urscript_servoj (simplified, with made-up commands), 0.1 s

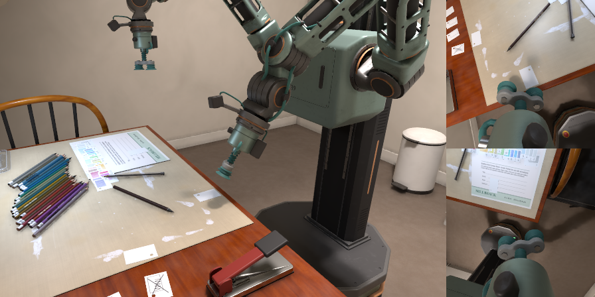R joints 149 16 25 91 34 -56 136, 573 -220 192, 4 13 -99, 47 -88 -10, 40. L joints 144 21 20 119 25 6 132, 576 244 55, 53 -2 -85, -54 -78 -32, 40. Torso joints 463. Camera 894 777 381, -47 -79 -40, -86 51 0
right: servoj([2.5999, 0.2745, 0.4398, 1.5857, 0.6019, -0.9695, 2.3734])
right: rq_move(0)
left: servoj([2.5051, 0.3592, 0.3541, 2.0717, 0.4398, 0.0980, 2.3055])
left: rq_move(0)
set_torso([0.463])

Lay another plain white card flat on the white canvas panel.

left: servoj([2.4564, 0.3167, 0.3664, 1.9301, 0.4642, -0.1375, 2.2870])
